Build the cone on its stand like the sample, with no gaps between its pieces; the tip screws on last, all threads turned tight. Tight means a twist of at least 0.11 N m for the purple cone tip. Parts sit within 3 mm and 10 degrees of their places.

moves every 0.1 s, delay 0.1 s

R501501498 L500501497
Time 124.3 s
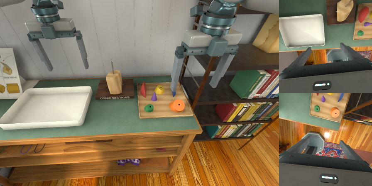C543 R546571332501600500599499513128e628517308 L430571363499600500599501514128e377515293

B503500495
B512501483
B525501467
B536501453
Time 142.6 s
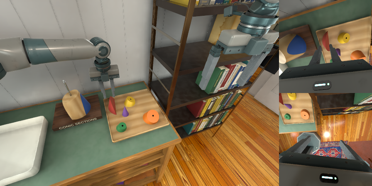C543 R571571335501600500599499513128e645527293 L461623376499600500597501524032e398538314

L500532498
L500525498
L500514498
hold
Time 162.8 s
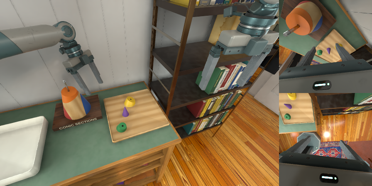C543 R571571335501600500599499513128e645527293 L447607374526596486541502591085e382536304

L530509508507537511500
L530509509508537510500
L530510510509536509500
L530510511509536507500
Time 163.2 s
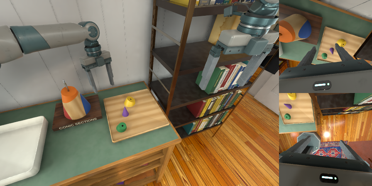C543 R571571335501600500599499513128e645527293 L457609377507599486576503565085e398534313

L531511511510536506497e548513519
L531512511511536505500e543512516
L532512511512537504500
L532513511512537503500
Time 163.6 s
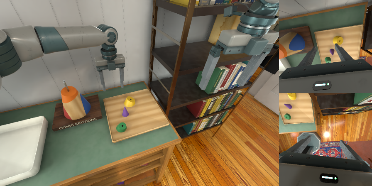C543 R571571335501600500599499513128e645527293 L468613382497600497596504528082e410534318

L533514512512537502500
L533515512512536500500
L534516511513536499500e519523509
L533517510513536497497e514524508
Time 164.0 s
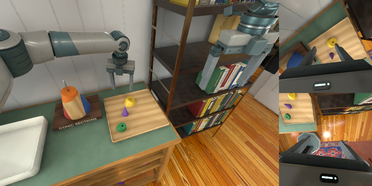C543 R571571335501600500599499513128e644527293 L479618386497599512599505486082e415536320

L531519508512535496500
L527521506510533496500
L519520503507524497500
L511518500505515498500
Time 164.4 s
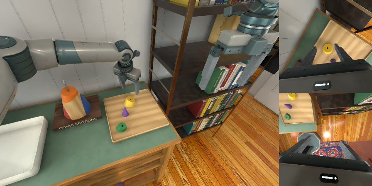C543 R571571335501600500599499513128e644527294 L490624390508597524585506448079e416540321

L505512499
L502507498
hold
L500501498500500499500
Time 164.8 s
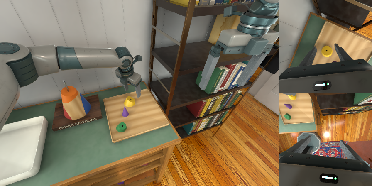C543 R571571335501600500599499513128e644527293 L492628390511596526581507441079e415544321

hold
hold
hold
L498507496500500500496
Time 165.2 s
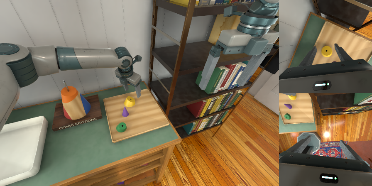C543 R571571335501600500599499513128e644527293 L492628390512596526581506441079e414545321

L496515494500500500494
L494526492
L493532492e505529503
L493531492e506527503
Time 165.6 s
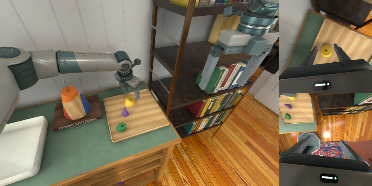C543 R571571335501600500599499513128e644527293 L491634389512596526581506441073e413547321

L495524494
hold
L498506497
hold
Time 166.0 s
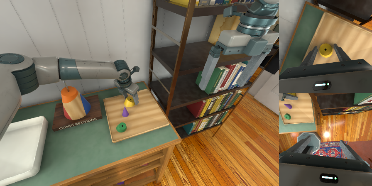C543 R571571335501600500599499513128e645527293 L489642387512596526581506441073e412551321

L499500498500500500492
hold
L500500498
L500500498500500500492
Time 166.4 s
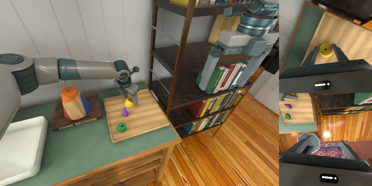C543 R571571335501600500599499513128e645527293 L489642387512596526581506441065e412552321

hold
L500500498500500500492
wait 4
L499495498
L498488498500499500500
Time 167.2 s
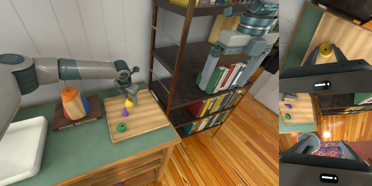C543 R571571335501600500599499513128e645527293 L489642387512596526581506441061e412552321

L494474497501495500500
L488463496501488499500
L479452494502478498500e493479496
L471447493503470497500e488474493
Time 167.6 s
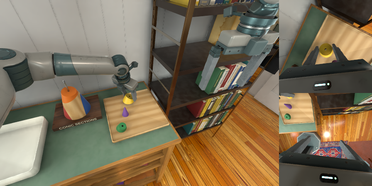C543 R571571335501600500599499513128e644527293 L487633387511595528585506448061e410547320

L463445491504464497500e488471492
L458447490504462498500
L454450488504462498500
L451452487504462499500
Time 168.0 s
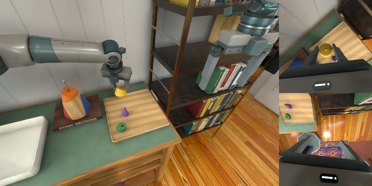C543 R571571335501600500599499513128e645527294 L475615385501594535599504486061e403534315

L449455486504461499500e489479489
L446457485504461500500e491479489
L444459485504461501500e492481489
L443460484505462501500e493484490
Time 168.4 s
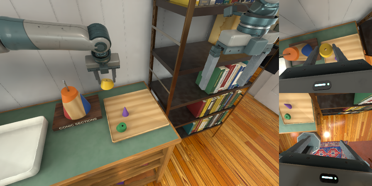C543 R571571335501600500599499513128e645527293 L458599381486592537595502531061e396523309

L441463483504461502500e494486491
L440465482504461502500
L439468481504461503500
L438471480504462503500
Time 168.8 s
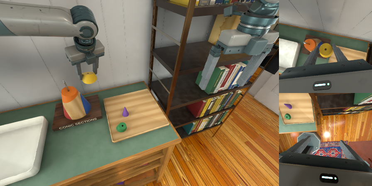C543 R571571335501600500599499513128e645527294 L438586376469590531572501570061e390514302

L438478479503463504500e496498496
L442486480502466504500e497502499
L456497484502475503500e500507504
L473506490501485502500
